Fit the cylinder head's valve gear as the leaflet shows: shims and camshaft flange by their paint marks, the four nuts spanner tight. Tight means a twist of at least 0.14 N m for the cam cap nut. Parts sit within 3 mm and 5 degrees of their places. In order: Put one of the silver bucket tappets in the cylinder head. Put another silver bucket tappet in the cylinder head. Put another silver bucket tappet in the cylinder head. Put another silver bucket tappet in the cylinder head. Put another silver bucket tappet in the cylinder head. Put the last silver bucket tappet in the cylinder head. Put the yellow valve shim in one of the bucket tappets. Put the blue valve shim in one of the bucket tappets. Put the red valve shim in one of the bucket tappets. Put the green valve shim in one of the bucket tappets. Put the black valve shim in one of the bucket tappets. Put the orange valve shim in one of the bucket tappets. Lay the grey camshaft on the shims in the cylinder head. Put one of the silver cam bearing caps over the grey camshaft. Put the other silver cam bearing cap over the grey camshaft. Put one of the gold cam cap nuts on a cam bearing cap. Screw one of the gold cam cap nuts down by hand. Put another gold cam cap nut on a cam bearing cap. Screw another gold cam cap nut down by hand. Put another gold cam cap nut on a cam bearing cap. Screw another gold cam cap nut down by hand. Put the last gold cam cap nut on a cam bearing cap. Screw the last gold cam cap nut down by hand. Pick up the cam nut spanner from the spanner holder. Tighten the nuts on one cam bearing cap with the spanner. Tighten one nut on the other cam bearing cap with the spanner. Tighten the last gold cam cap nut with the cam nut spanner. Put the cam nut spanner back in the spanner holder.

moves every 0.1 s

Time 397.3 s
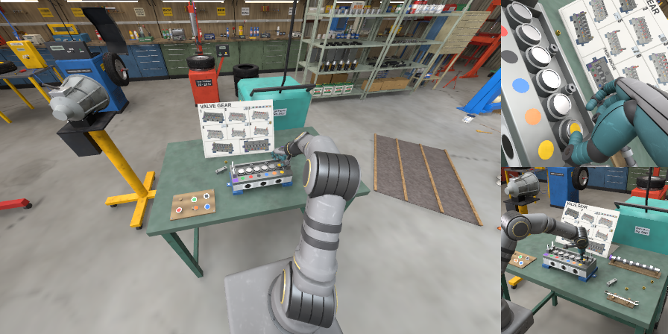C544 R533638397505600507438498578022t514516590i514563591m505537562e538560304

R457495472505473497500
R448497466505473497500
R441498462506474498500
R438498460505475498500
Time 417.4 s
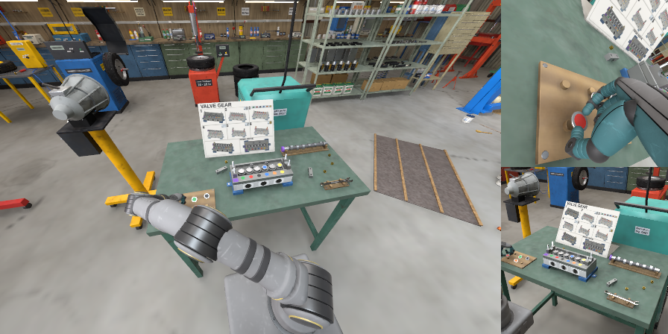C544 R425655347501600500546499589011t514522591i515554592m505537555e479579286

R534441520500494500500
R539437523500493500500
R544439526500493500500m500501498
R549444529500492500500
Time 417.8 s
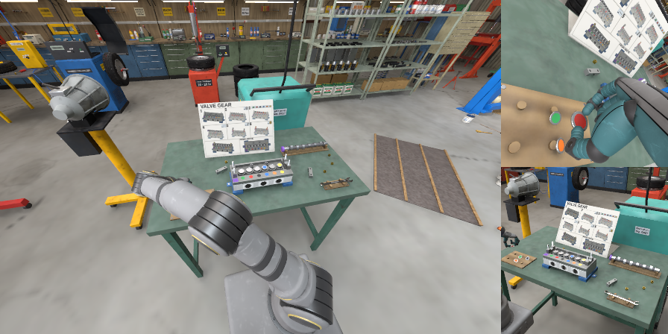C544 R436637353500600501540499592011t514522591i515554592m505537553e489567285

R555452532500492500500
R560461535500492500500
R564471537500493500500
R567480538499493500500
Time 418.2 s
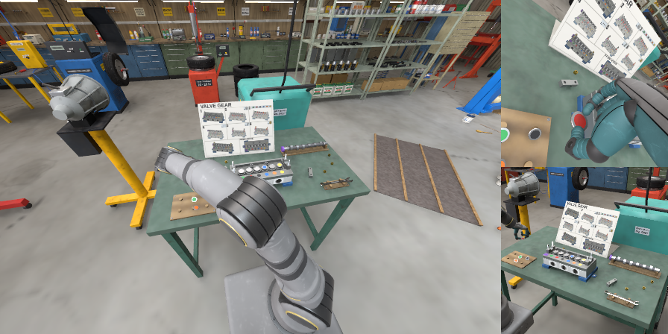C544 R450625362500600501533499594011t514522591i515554592m505538552e502558285

R569488539499494500500
R570494540500494500500
R570501541500494500500
R569507540500494500500
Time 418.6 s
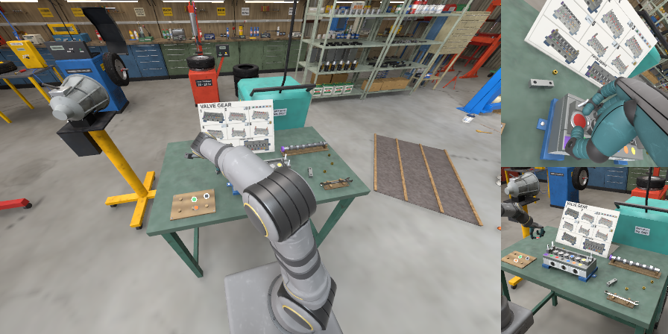C544 R473621375500600500526500597011t514522591i515554592m505538552e511555286

R566516539500493500500
R562524536500492500500
R551532529500493500500
R540536523501494500500
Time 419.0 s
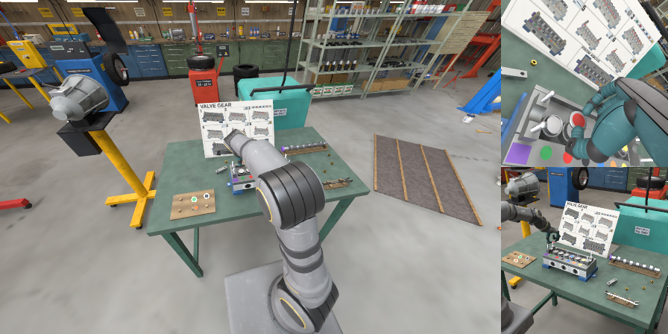C544 R490626385500600499519501598011t514522591i515554592m505538552e515555291

R526533515501496500500
R516527509
R509517504
R505509502500499500500
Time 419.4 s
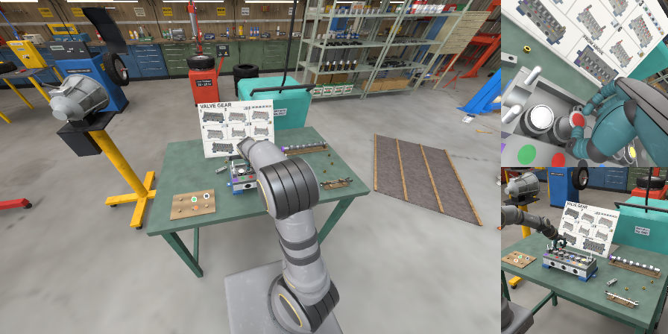C544 R499636390500600500514500599011t514522591i515554592m505538552e515557295

hold
hold
hold
hold
R501505500502500505500
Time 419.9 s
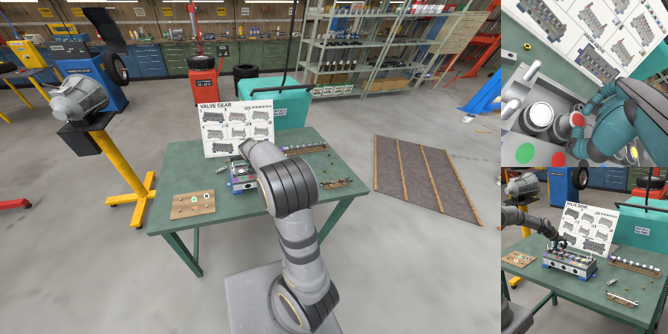C544 R499637390500600500514500599011t514522591i515554592m505538552e515557295

R501510500504500509500
R502512500504500510500
R502511500503500507500
R501509500
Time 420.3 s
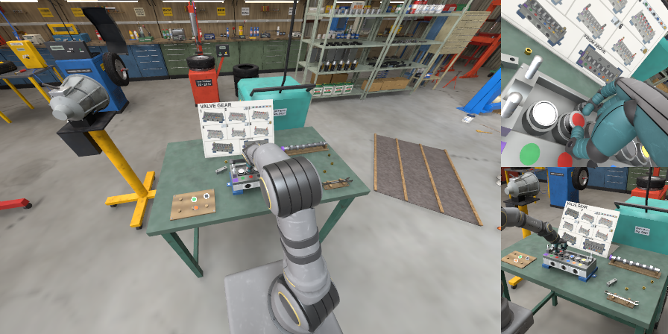C544 R499640390493600503514498599011t514522591i515554592m505538552e517557295

R501508500t500504498i500495497
Rt500501499i500498499
Rt500499500i500501500
Rt500498500i500501500
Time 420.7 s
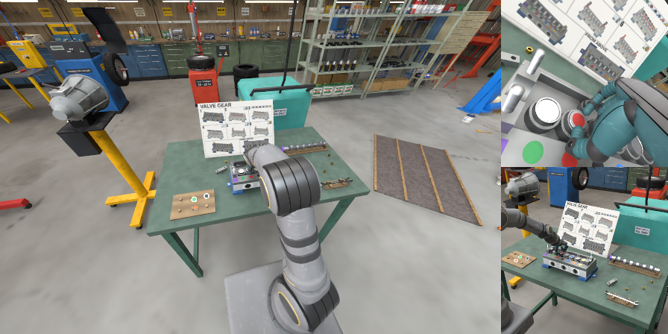C544 R499642390491599504514497599011t514522591i514554592m505538552e516557296

Rt500497500i500502500
Rt500496500i500503500
Rt499494501i499507500m500500502
Rt499497500i499507499m500499505
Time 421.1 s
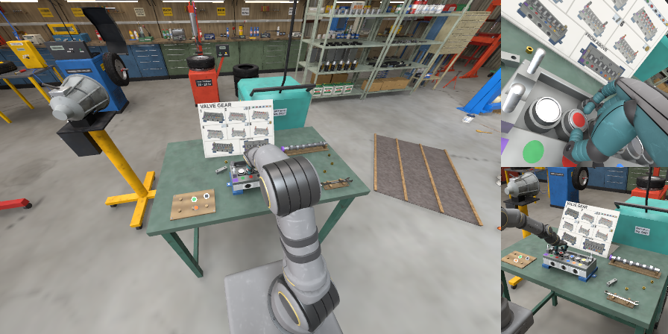C544 R499642390491599504514497599017t514518591i514558592m505538553e516557296

Rt499500500
Rt500501500i500501500m500500505
Ri500499500m500500505
Rm500500504
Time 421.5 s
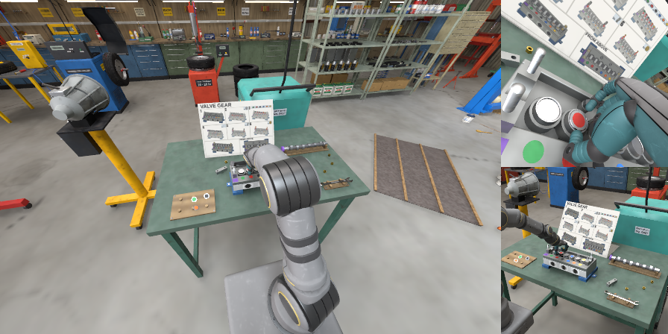C544 R499642390491599504514497599019t513517591i514562591m505537559e516557296

Rm500500503
hold
hold
R499492500500499500500t500498499i500502500
R496484498500496500500
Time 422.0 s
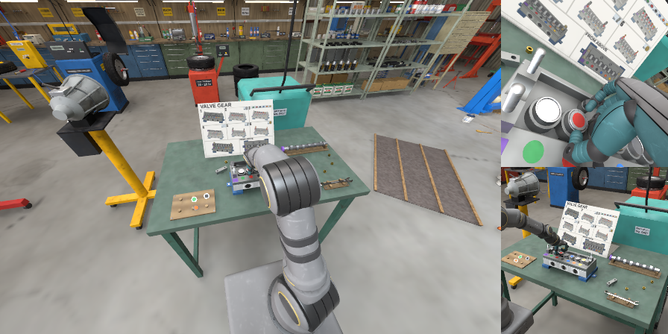C544 R499642390491599504514497599020t514517591i514561591m505537562e517557296

R486476494501489499500t500498500
R475473488501480497500
R464469483502470496500
R456466479502464495500
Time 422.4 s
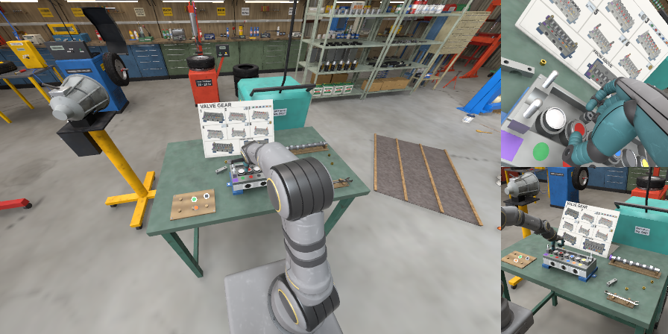C544 R493635388493600504497496600022t514515591i514563591m505537562e520555292

R450463477503463496500
R447461475503464496500
R449464476504465497500
R453469477504465497500
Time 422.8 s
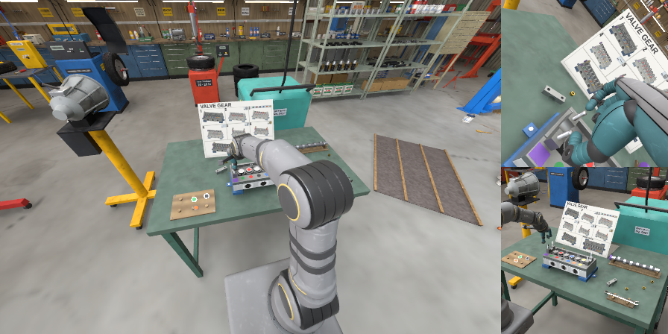C544 R478624380496600505460494591022t514515591i514563591m505537562e524553288

R462479481504464498500
R469487485504463498500
R473500487505461498500
R472511487506459499500
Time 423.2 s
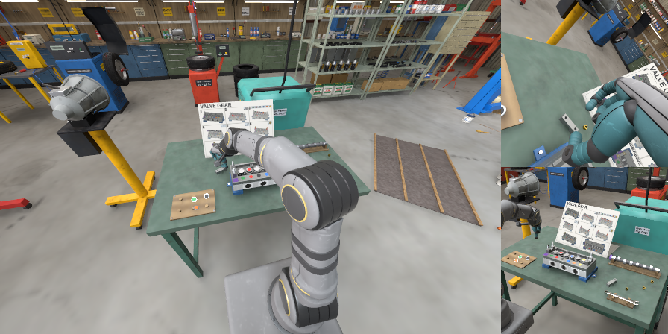C544 R468618375497600507432492573022t514515591i514563591m505537562e525553289

R467525484506459499500
R461536481506459500500
R456544478505462501500
R454549477505465501500
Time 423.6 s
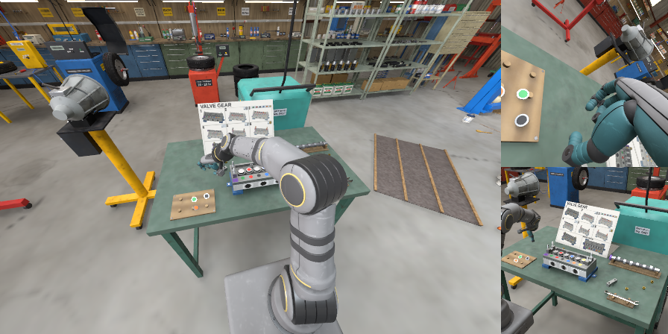C544 R456628370494599512406490533022t514515591i514563591m505537562e526556298

R455549478505465502500e492527541
R458547479505464502500e491532542
R463542481505466503500e490533539
R470536484504470503500
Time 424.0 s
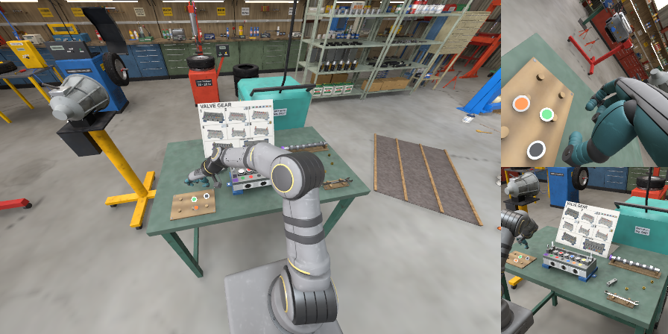C544 R444641364489598513401488501022t514515591i514563591m505537562e523565310

R478526489503477503500
R485518493502484502500
R491510496
hold
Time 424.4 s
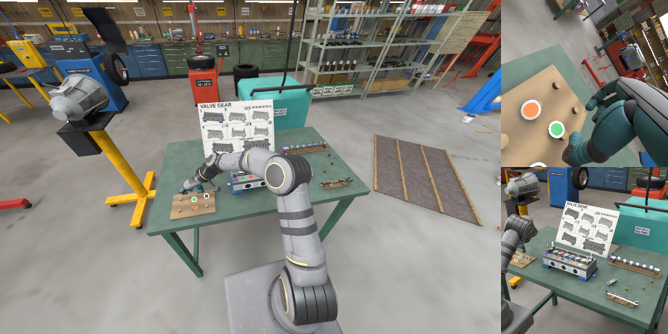C544 R436649360483598513404486475022t514515591i514563591m505537562e521572317

hold
R501500500500499500500
hold
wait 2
R501507501499503499500
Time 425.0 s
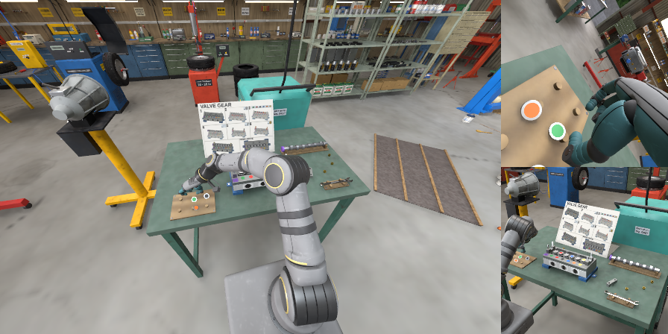C544 R436650360482598513405486474022t514515591i514563591m505537562e521572317

R502515502498506499500
R501523503498506499500
R500527504
R498524503
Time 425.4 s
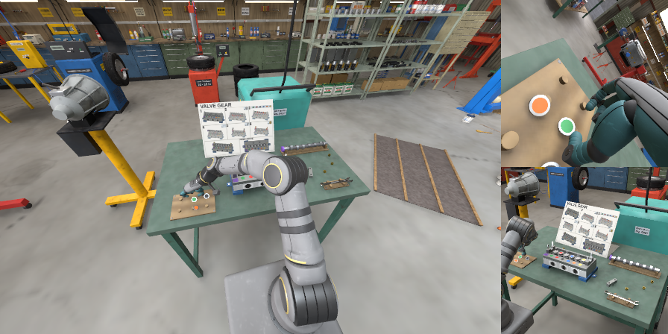C544 R436655361484598512403487479022t514515591i514563591m505537562e520575319

R498520502t500503500i500497500
R499513501t500505500i500495500
R500507501
R500503501t501503500i501495500
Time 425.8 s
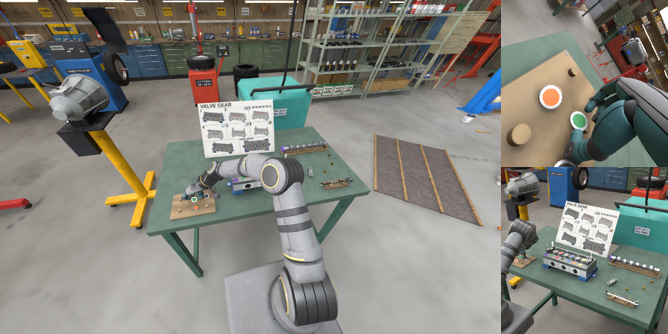C544 R436661361484598512403487479016t514519591i514559591m505537562e520578321

Rt501502500i501495500
Rt501502500i501495500
Rt500502500i500495500
Rt500501500i499500500
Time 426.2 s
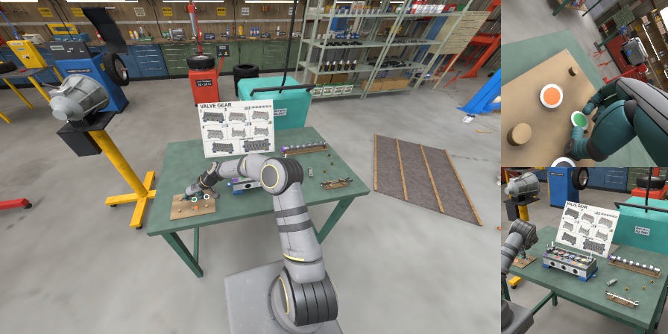C544 R435661361484598512403487479012t515521591i515554592m505537562e519578321

Rt499501499i500498499
Rt500503498i501496498m500500497
Ri501496498
Rt500503499i501495498
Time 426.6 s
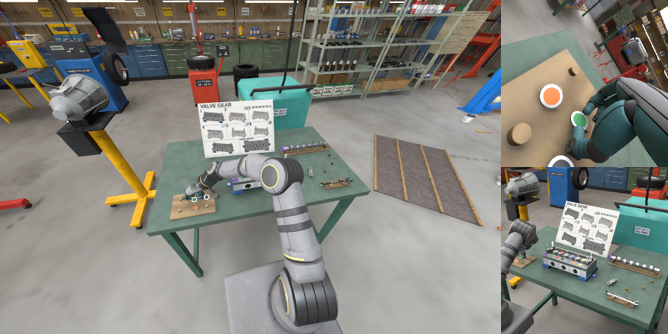C544 R435661361484598512403487479011t514522590i515554592m505537560e519578321

Rt500503499i501494498m500500497
R501499500t500504499i501493498
R502491501500502500500i501493497m500500497
R505480502500504499500
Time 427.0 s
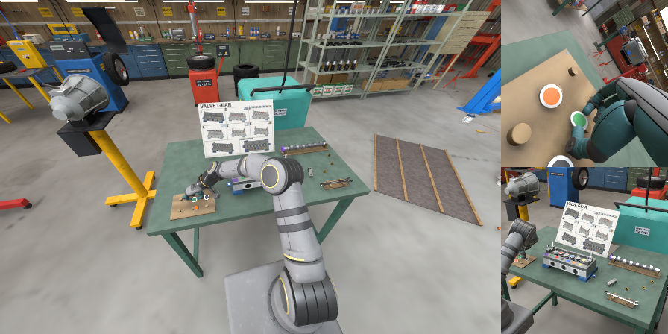C544 R436661361484598512403487480011t514522591i515554592m505537557e520578321

R513466507499510499500m500500498
R522455511498517498500
R531446516497523497500m500500498
R536441518496526497500
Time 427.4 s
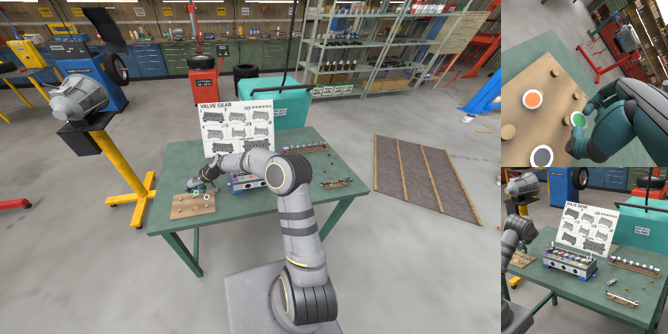C544 R439651363487598513401488490011t514522591i515554592m506537555e522569314

R539439519496526497500
R540440520496526498500m500501498
R543444520496527498500
R545449520496529498500
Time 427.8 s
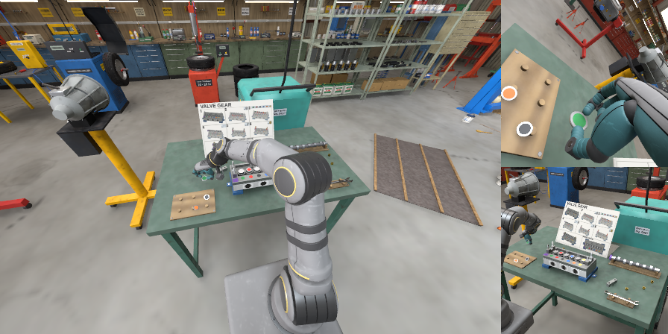C544 R453631370493599511403491521011t514522591i515554592m506538553e524559302

R548462519496530498500
R551476520495531498500
R555490525495531498500
R558501532495531499500
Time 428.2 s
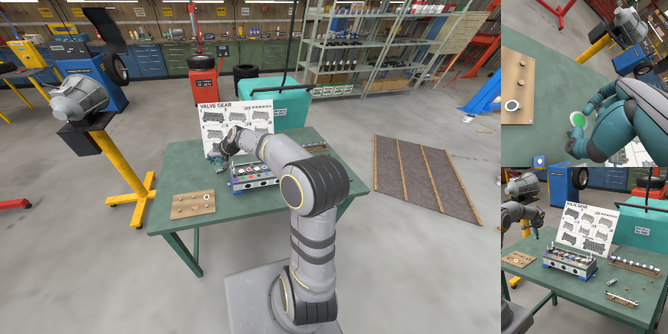C544 R468622376498600508414495551011t514522591i515554592m506538552e526555294

R556515534495531499500
R551529532495530500500
R542537526496527500500
R533539519497522500500
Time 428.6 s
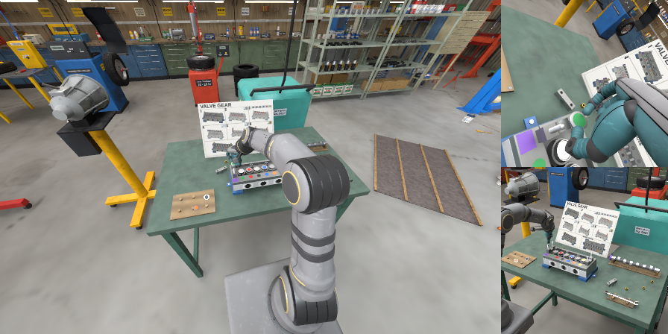C544 R484628385500600502435498576011t514522591i515554592m506538552e527556296

R522533512498516500500
R514525507499510500500
R507515503
R504508502
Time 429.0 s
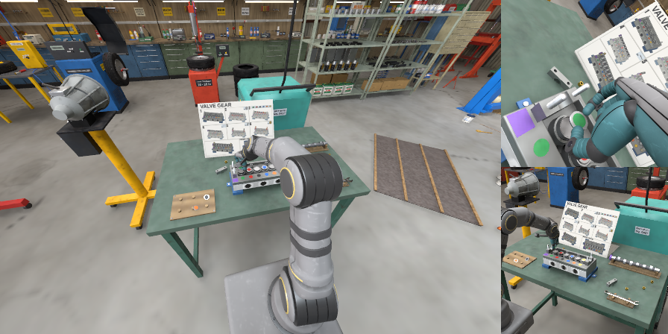C544 R489637388500600500446500584011t514522591i515554592m506538552e526557300

hold
hold
R500500500
hold
R500500500499500501500
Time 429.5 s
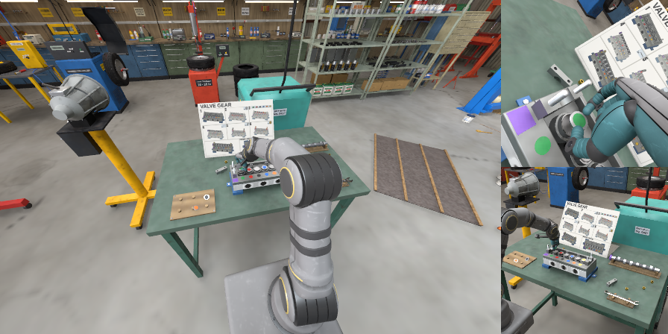C544 R490638388500600500447500585011t514522591i515554592m506538552e526557300

R501504501498500506500
R502508502497500512500
R503510502497500514500
R502510502497500512500
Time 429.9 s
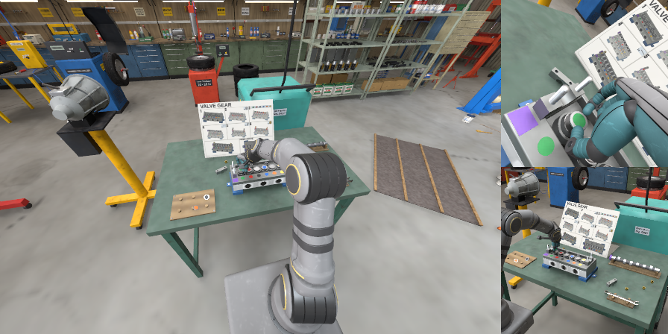C544 R490640389490599498447497585011t514522591i515554592m506538552e529559302

R501509502498500508500
R500508501t500503498i501495498
R501506501t500501499i500498499
Rt500499500i500501500
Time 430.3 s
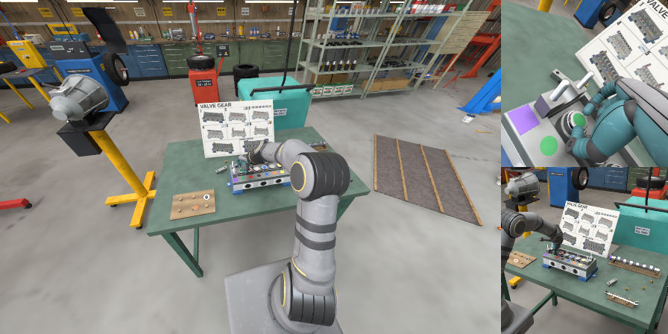C544 R490642389485599496447495585011t515523591i514554592m506538552e532560304

Rt500498500i500501500
Rt500497501i500502500
R500501500t499496501i499503500
Rt499494501i499506500m500500502
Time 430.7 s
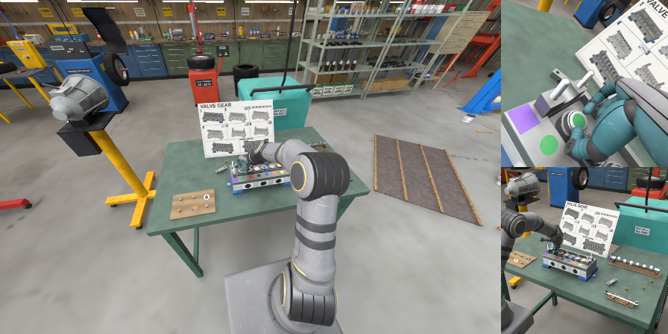C544 R490642389485599496447495585014t514521590i514557592m506538552e532560304

Rt499493501m500499505
Rt499494501
Rt500499500m500500505
Rt500502500m500500505
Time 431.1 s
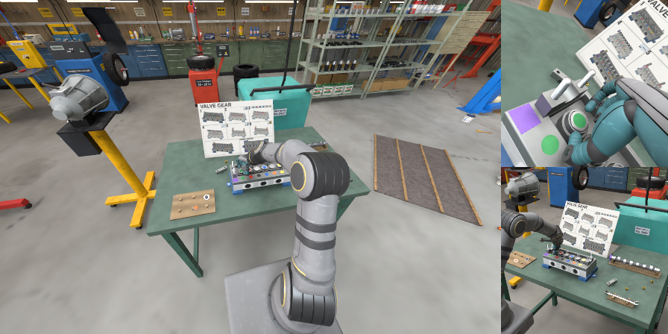C544 R490643389485599496447495585021t514516591i514561592m506537558e532560304

hold
Rt500502500m500499503
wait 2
R500488500t500498500i500502500
R497475498501501499500
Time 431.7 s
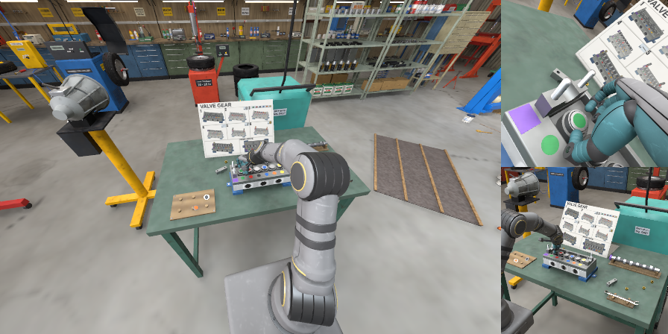C544 R490643389485599496447495585019t514518591i514561592m506536562e532560304

R489459492502503496500
R479451484503505493500
R464455472503505491500
R452466462503506491500
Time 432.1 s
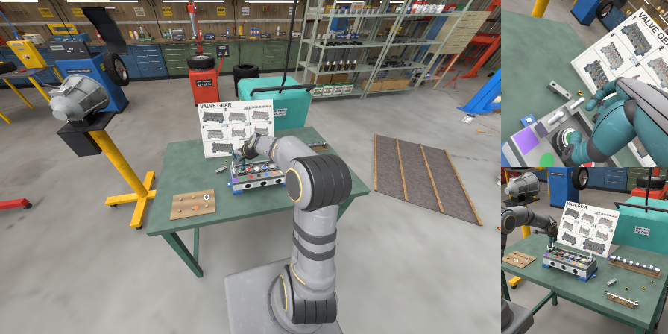C544 R485630385490599499450496586021t514516591i514563592m506536562e527555295

R443479455503505492500
R439488453503505493500
R437496452503504494500
R437504452502505493500
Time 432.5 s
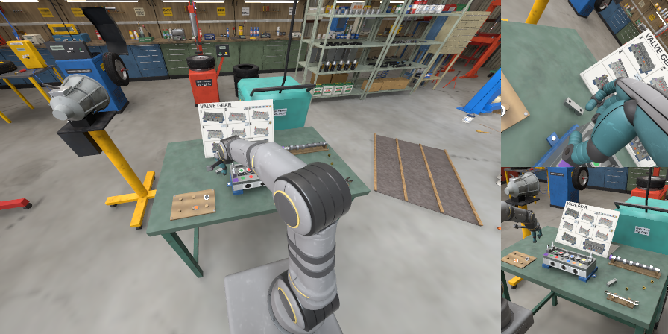C544 R467625371498600502454497589021t514516591i514563592m506536562e521552286

R438513453502505493500
R441524454503506492500
R447535459503506491500
R455545465503506491500
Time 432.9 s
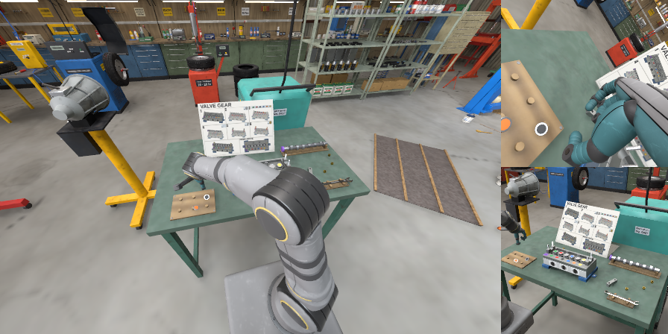C544 R451629359506600504458499591021t514516591i514563592m506536562e513554284

R466548474503505492500
R476546482502504494500
R486537489
R493526494501502498500
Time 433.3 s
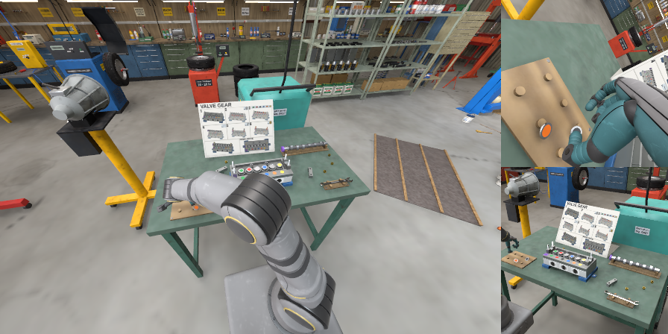C544 R441643351515599506463500593021t514516591i514563592m506536562e502559286

R497515498
hold
hold
hold
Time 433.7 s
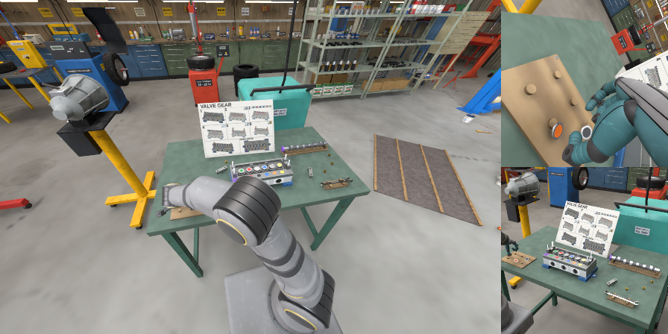C544 R439648350516599507464500593021t514516591i514563592m506536562e499560286

hold
R495499508500495500500
R488499518501490500500
R478500532502482501500
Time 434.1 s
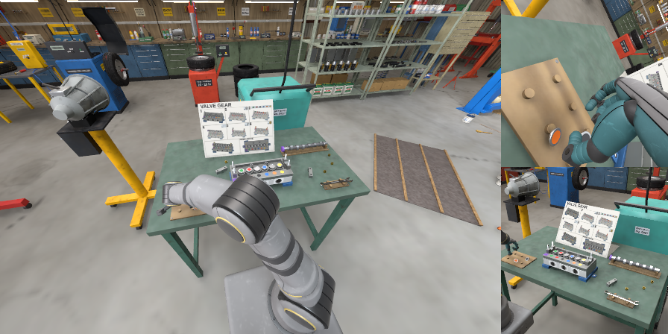C544 R438648351516598507461499592021t514516591i514563592m506536562e499561287

R470500543502476502500
R464500552503471502500
R460500557503468503500
R460500558503467503500
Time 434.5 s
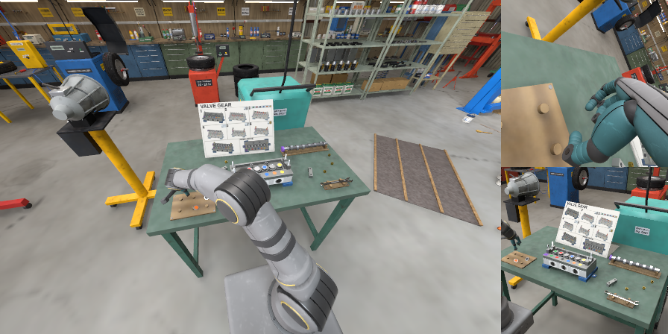C544 R427649365512598513438497578021t514516591i514563592m506536562e496568298

R462499557503466504500
R469498552503466505500
R477498546503465506500
R489498536502465507500
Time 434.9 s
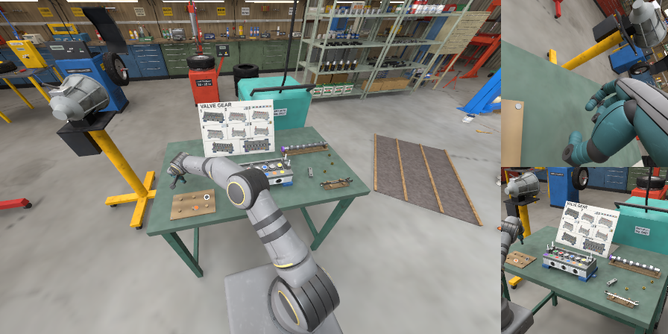C544 R415649382503598519412493547021t514516591i514563592m506536562e499583315

R500497527502464507500
R511497515502468507500
R519497505502473506500
R528497492501482504500
